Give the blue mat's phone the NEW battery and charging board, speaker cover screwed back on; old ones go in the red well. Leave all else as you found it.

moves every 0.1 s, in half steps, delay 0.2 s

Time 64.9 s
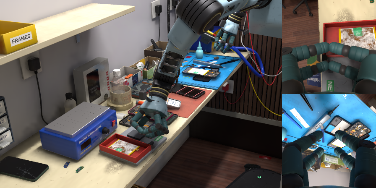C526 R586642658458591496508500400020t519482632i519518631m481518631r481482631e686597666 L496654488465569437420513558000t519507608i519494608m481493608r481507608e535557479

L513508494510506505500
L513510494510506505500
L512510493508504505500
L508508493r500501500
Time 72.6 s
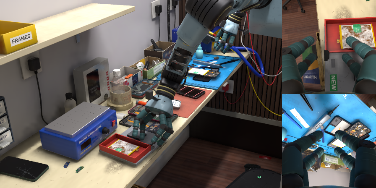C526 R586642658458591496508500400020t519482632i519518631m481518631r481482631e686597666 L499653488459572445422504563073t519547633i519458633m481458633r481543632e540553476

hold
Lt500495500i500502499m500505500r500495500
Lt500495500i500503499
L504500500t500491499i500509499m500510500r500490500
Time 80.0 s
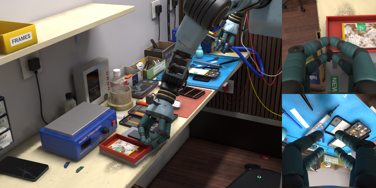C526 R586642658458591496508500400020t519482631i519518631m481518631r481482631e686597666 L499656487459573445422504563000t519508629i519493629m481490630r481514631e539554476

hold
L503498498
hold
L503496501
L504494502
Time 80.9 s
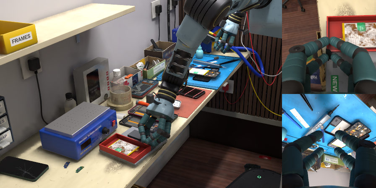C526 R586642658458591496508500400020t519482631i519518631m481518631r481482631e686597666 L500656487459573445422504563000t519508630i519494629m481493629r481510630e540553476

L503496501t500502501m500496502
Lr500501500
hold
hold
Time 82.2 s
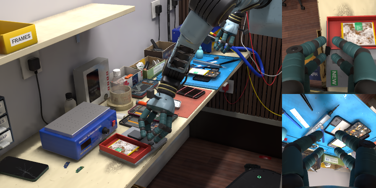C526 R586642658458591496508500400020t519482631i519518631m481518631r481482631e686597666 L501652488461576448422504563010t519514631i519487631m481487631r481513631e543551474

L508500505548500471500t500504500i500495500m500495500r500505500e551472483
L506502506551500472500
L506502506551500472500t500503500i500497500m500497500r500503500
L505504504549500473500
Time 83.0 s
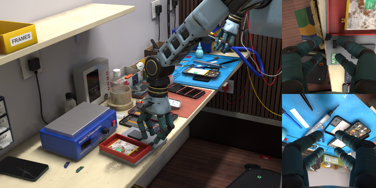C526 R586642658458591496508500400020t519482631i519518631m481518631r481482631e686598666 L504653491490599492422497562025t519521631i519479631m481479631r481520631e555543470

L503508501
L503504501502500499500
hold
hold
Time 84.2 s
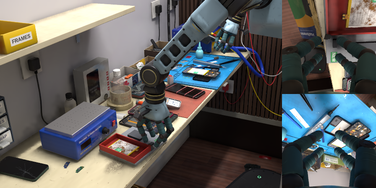C526 R586642658458591496508500400020t519482631i519518631m481518631r481482631e686598666 L504656491496600503424495564025t519521631i519479631m481479631r481520631e554545470

L503508501
L503508501
hold
L502502499
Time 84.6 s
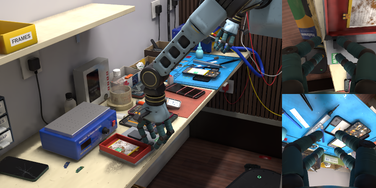C526 R586642658458591496508500400020t519482631i519518631m481518631r481482631e686598666 L504657491496600503425495566025t519521631i519479631m481479631r481520631e553545470

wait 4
L502500499
L502502499
L500504500
L500504500
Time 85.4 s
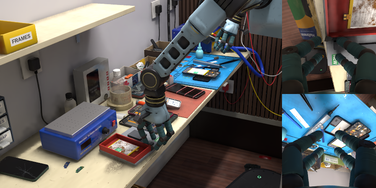C526 R586642658458591496508500400020t519482631i519518631m481518631r481482631e686598666 L504658491496600503425495566025t519521631i519479631m481479631r481520631e552546471

hold
hold
hold
hold
Lt500490500i500505500m500506500r500490500
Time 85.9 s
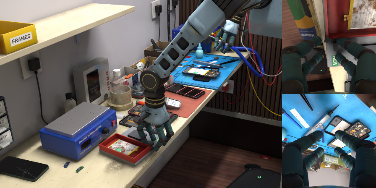C526 R586642658458591496508500400020t519482631i519518631m481518631r481482631e686598666 L504659491496600503425495566025t519521631i519479631m481479631r481520631e552546471

hold
Lt500494500i500505500m500506500r500495500
Lt500496500i500505500m500506500r500496500
Li500505500m500505500
Lt500498499i500502499m500503499r500498499
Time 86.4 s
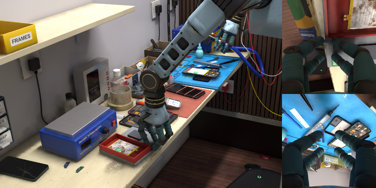C526 R586642658458591496508500400020t519482631i519518631m481518631r481482631e686598666 L504659491496600503425495566012t519512631i519484631m481485631r481513631e551546471

Lt500496498i500505498m500504498r500495498
hold
Lt500495499i500506498m500504499r500496499
Lt500496499
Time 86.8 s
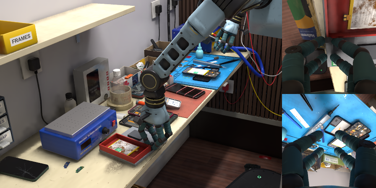C526 R586642658458591496508500400020t519482631i519518631m481518631r481482631e686598666 L504659491496600503425495566009t518511631i519486631m481490630r481509630e551546471

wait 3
L503498501
L503496501
L502494503
L502492503
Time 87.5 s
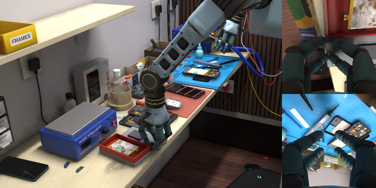C526 R586642658458591496508500400020t519482631i519518631m481518631r481482631e686598666 L504659491496600503425495566008t518510631i519486631m481492630r481507630e551546471

L502490503
hold
L501494502
hold
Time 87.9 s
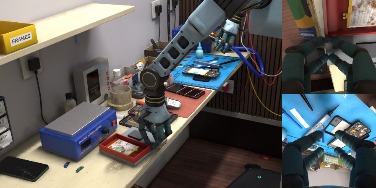C526 R586642658458591496508500400020t519482631i519518631m481518631r481482631e686598666 L504658492496600503425495566008t518510631i519486631m481492630r481507630e552546471

hold
L503498501
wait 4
L497492502
L490484503
L480472505e511500495
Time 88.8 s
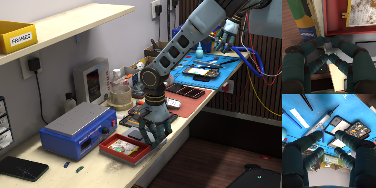C526 R586642658458591496508500400020t519482631i519518631m481518631r481482631e686598666 L504657492496600503425495566008t518510631i519486631m481492630r481507630e552545471

L473462509
L470458523500502500500
L469456542500506500500
L476462573499512498500
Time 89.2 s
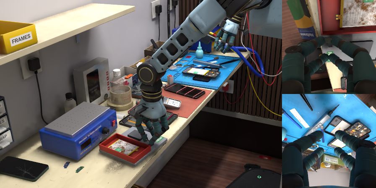C526 R586642658458591496508500400020t519482632i519518631m481518631r481482631e686598666 L501654493496600503425495566008t518510631i519486631m481492630r481507630e553546470

L486466600499518498500
L494470621496522498500
L500472631496524498500
L502472634496526498500
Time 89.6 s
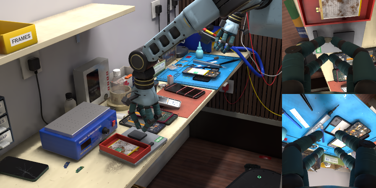C526 R586642658458591497508500400020t519482632i519518631m481518631r481482631e686598666 L496647503497600503429496570008t518510631i519486631m481492630r481507630e550546472

L507472634498528497500
L515476629499534498500
L525482625499542498500
L538488617500552500500
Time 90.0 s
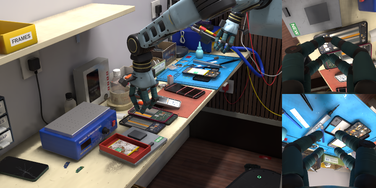C526 R586642658458591496508500400020t519482631i519518631m481518631r481482631e686598666 L496643524499600500439499580008t518510631i519486631m481492630r481507630e541549476

L547492612500560500500
L552494609500564500500
L557496608502566499500
L557496608502566499500
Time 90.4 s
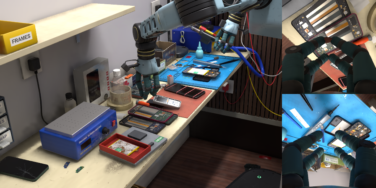C526 R586642658458591496508500400020t519482631i519518631m481518631r481482631e686598666 L501640544499600500463500593008t518510631i519486631m481492630r481507630e532554482

L557496608502566499500
L555494609501566502500e445536575
L554494608503566501500e449532582
L553494599505566504500e458530582
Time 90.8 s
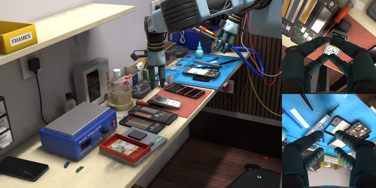C526 R586642658458591496508500400020t519482631i519518631m481518631r481482631e686598666 L510640562500600500501500600008t518510631i519486631m481492630r481507630e523561491

L552496590506566506500
L552496581511564510500
L549496573513564511500
L547498570517564513500
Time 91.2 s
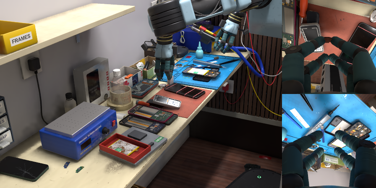C526 R586642659458591496508500400020t519482631i519518631m481518631r481482631e686598666 L518639579498600502538499593008t518510631i519486631m481492630r481507630e515567505

Rt500499500i500501500m500502500r500499500 L546500568517564513500
R499496498 L545500566517562513500
R493492497496500498500t500496500i500504500m500504500r500495500 L545498566517562513500
R482484494489500493500r500496500 L543498567517562513500
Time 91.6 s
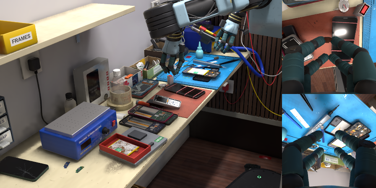C526 R586642659458591496508500400020t519482632i519518631m481518631r481482631e686598666 L526639592494599511569496572008t518510631i519486631m481492630r481507630e513570513

R471476492481500488500t500496500i500505500m500504500r500495500 L543500567517562513500
R458466486474500481500t500496500i500505500m500505500r500496500 L538500563522558513500
R450458479468500478500t500495500i500505500m500505500r500496500 L536502555526554512500
R443452476463500473500t500495500i500505500m500505500r500495500 L529502541536542509500
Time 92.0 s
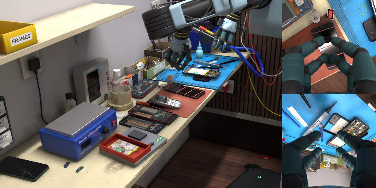C526 R584640658461592492507494400028t519478632i519522631m481522631r481478631e682599667 L533639604492597523590497543008t518510631i519486631m481492630r481507630e511574521

R442450474462498472500t500496500i500504500m500504500r500495500 L522502529545532505500
R442452474463498473500 L518502517552524501500
R444458473464498475500 L514502512557520501500
R450470467467498476500 L513502511558518500500
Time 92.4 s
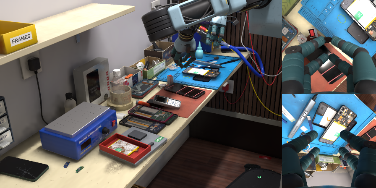C526 R576633654474593473505474404040t519472632i519528632m481528631r481472631e664601669 L538640613495591541599498517008t518510631i519486631m481492630r481507630e512575521

R457484463469500479500e418486492 L514502508558518500500
R463494462475500482500e438484494 L514502508553516498500
R469500465479500485500e450484495 L515504505546514498500e534534449
R473502467481500488500 L515504505543514497500e551560445
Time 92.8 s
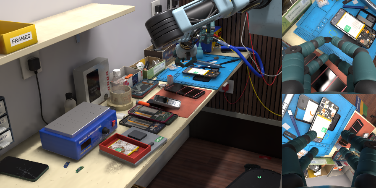C526 R567627649488588454501454411042t519471632i519529632m481529631r481471631e647600668 L540640616501574568600495504008t518510631i519486631m481492630r481507630e515576511

R472502466480500486500 L511506507546514498500e567578441
R468504459477500486500 L507506508551514499500e572578449
R463506455475500482500 L505508509556514499500
R459508452475500482500 L505508509557514498500
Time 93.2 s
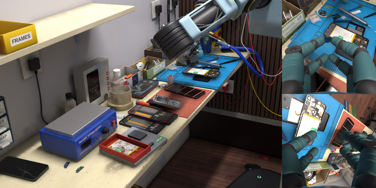C526 R562627643495583444496444417042t519471632i519529632m481529631r481470631e639598667 L543640618509554584600494493008t518510631i519486631m481492630r481507630e522584502

R460508454475500482500 L508510509557514498500e535552504
R461504456476500484500 L511508510554512500500e520544521
R471502464480500486500 L509506511545510501500
R477500474485502490500 L505502509533508501500
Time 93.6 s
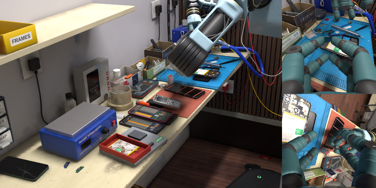C526 R555628635504574432490433427042t519471632i519529632m481529631r481470631e628597662 L544641620518525595598496483008t518510631i519486631m481492630r481507630e531594499

R488500484 L505500504519504500500
L504500502509502499500
R501500497500500500500
hold
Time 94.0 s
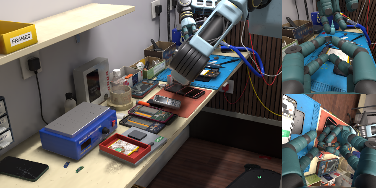C526 R550629630509566425485427434042t519471632i519529632m481529631r481470631e621595657 L545641622523504597597501477008t518510631i519486631m481492630r481507630e532599503

hold
hold
R502502496502500499500
R501506495503498498500
R500510488504496495500
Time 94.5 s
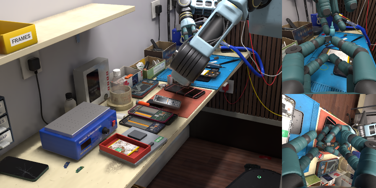C526 R550629629509566425485427434042t519471632i519529632m481529631r481470631e621595657 L545641622523503597597500477008t518510631i519486631m481492630r481507630e532600503

R501514486506494494500
R501516483
R504516484
R502514485502498499500
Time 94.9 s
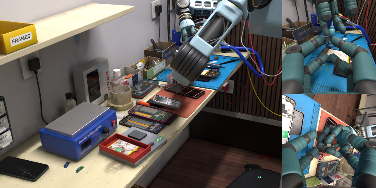C526 R550630628512567427484428432042t519471632i519529632m481529631r481470631e619594656 L545641622523503597597500477008t518510631i519486631m481492630r481507630e532600503

R503512486
R503508489 Lt500503501i500499501m500497501r500503501
R502506492
Lr500503501
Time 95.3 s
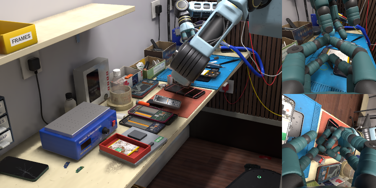C526 R550633625514568428485429431042t519471632i519529632m481529631r481470631e618595654 L545641622523503597597500477000t518507630i519491629m481492630r481507630e532600503

hold
hold
hold
hold
R504500500
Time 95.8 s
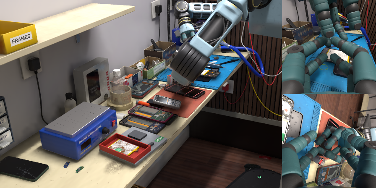C526 R550634624514568428485430431042t519471632i519529632m481529631r481470631e618595654 L545641622523503597597500477005t518510631i519489631m481490631r481510631e532600503

R505500501
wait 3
R503494505
R500488512
R497480523 L503498498
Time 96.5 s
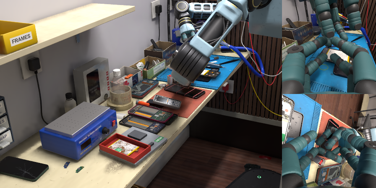C526 R550634625514568428485430431042t519471632i519529632m481529631r481470631e619596654 L545641622523503597597500477005t518510631i519489631m481490631r481510631e532600503

R498472532503502501500 L502498496r500501500e490492503
R507474538509504504500 L500498488e487484498
R517480543518506506500 L496496479498500501500t500503500i500497500m500497500r500504500e486478492
R530490545530508510500 L496496474491498501500e485468483
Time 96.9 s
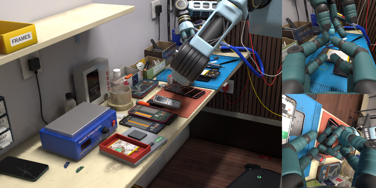C526 R550632628514568428484430431042t519471632i519529632m481529631r481470631e618594655 L545641622523503597597500477005t518510631i519489631m481490631r481510631e532599503

R541500548540510511500 L494494475481494500500t500505500i500495500m500495500r500505500e485462479
R548508548548512513500 L494494483468488501500t500504500m500496500e485458476
R551512549551514514500 L498494492455486499500t500505500i500494500m500494500r500505500
R553514549551514514500 L503492501448484499500t500504500
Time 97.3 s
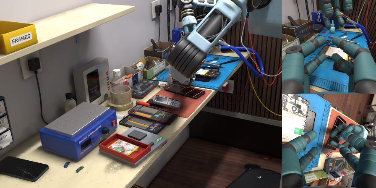C526 R553630635507578438484440422042t519471632i519529632m481529631r481470631e625595661 L544641618522507597598500478011t518514631i519487631m481487631r481514631e530595501

R555514548549514515500 L507492503443486499500t500505500i500494500m500494500r500506500
R553514549549514515500 L504492500443484499500m500496500r500504500
R551514549551512514500 L497492499442482500500t500505500i500495500m500495500r500506500
R548514548548512513500 L493494500442480500500r500504500
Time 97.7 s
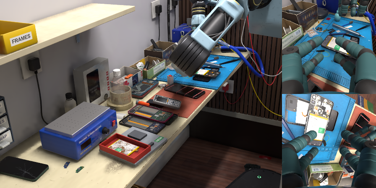C526 R561633644496593463481463409042t519471632i519529632m481529631r481470631e638597667 L544640618513533593599494488022t518519631i519481631m481481631r481519631e533594496

R544512546545512512500 L491494501440480501500t500505500i500495500m500495500r500505500
R536510536537510510500 L493494504442480500500t500504500m500496500r500504500
R527508526529508508500 L496492505442480500500t500505500i500494500m500494500r500505500
R518504515 L497494507442480500500t500504500r500504500
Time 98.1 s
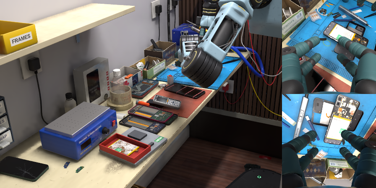C526 R568635653486599491476488404042t519471632i519529632m481529631r481470631e650596671 L543640617505562578600492499032t518525631i519476631m481476631r481524631e540603498

R509502506508502502500 L497494507440480501500t500504500i500496500m500496500r500504500
L497496507442482500500
R502500499 L497494507446484500500e472508620
L499494505456486501500e471494599
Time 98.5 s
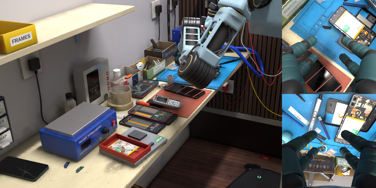C526 R572636657483598504473499404042t519471632i519529632m481529631r481470631e655596673 L542640618498584554599494513043t518530631i519470631m481470631r481529631e538610514

L500494504468490501500
L501496502479494501500
hold
hold
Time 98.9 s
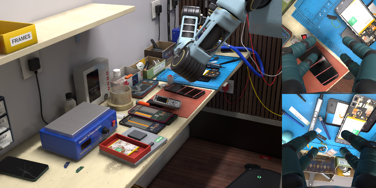C526 R572636657483598505473500404042t519471632i519529632m481529631r481470631e655596673 L542639618495595530597499522045t518531631i519469631m481469631r481531631e534611530

hold
hold
hold
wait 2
R501498497
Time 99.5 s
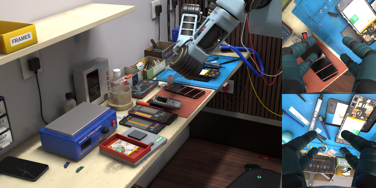C526 R572636657483598504473500404042t519471632i519529632m481529631r481470631e655596673 L542639618494597525597500523045t518531631i519469631m481469631r481531631e534611533

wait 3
Li500499500m500499500r500501500
Lt500505501i500494501m500494501r500506501
Lt500516503i500483503m500483503r500517503
Lt500527501i500472501m500472501r500527501
Lt500527499i500471499m500471499r500529499
Lt500519497
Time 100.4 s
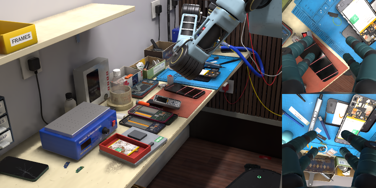C526 R572636657483598504473500404042t519471632i519529632m481529631r481470631e654596672 L542639618494597525597500523066t518542634i519459633m481459633r481541633e534611533

Li500489498m500489498
hold
hold
L499500503500494500500t500495500i500504500m500504500r500496500e490492503
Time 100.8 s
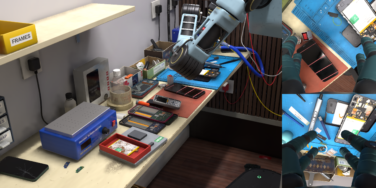C526 R572636657483598504473500404042t519471632i519529632m481529631r481470631e654596672 L542639618494597525597500523112t518565631i519435631m481435632r481565632e534611533

L499502505500488500500t500492502i500511503m500511503r500489503e488490507
L496506512500476500500t500496500i500504500m500504500r500497500e486488516
L496510516499468498500t500491499i500508499m500507499r500492499e487488522
L494510520499460498500t500491499i500508498m500507498r500493498e487488529
L495512522499456498500t500489500i500509499m500508499r500492499e489488532
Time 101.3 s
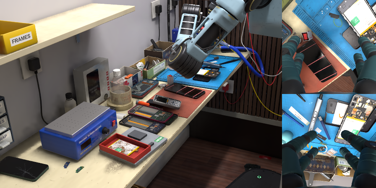C526 R572636657483598505473500404042t519471632i519529632m481529631r481470631e654596672 L541640619493597525596500529102t518559632i519441633m481441633r481559633e532610534

L495514522499454498500t500495500i500509499m500510499r500491499e490488534
L493516523498454497500t500492498i500508499m500508500r500492500e490486534
L492516521498454497500t500496499m500510493r500490493e490486534
L490514522499454498500t500494495i500509491m500508493r500492492e493486535
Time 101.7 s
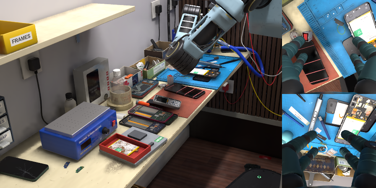C526 R572636657483598505473500404042t519471632i519529632m481529631r481470631e654596673 L540642623488597522586499551082t518548631i519450631m481450631r481550631e530608539

L492514521499454498500t500494491i500506491m500506491r500494491e494486536
L493514523499454498500t500488486i500513485m500513486r500487486e494484536
L493514523499454498500t500488492i500510496m500509496r500491497e495482538
L493514523499452498500t500491499i500515496m500515495r500485495e495482538
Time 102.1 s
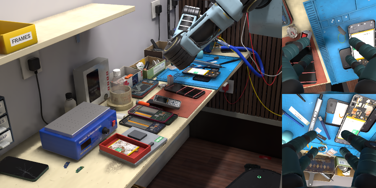C526 R572636657483598505473500404042t519471632i519529632m481529631r481470631e654596673 L538645626485597517569499572064t518540626i519460625m481460625r481540624e529605545

L490514522499452498500t500494493i500507492m500506492r500494492e496482540
L491514524499454498500t500501498i500501498m500501498r500499498e498482539
L490514525499454498500t500493495i500509495m500510495r500491495e498480539
L491512524499454498500t500497494i500502494m500503495r500497495e501480539
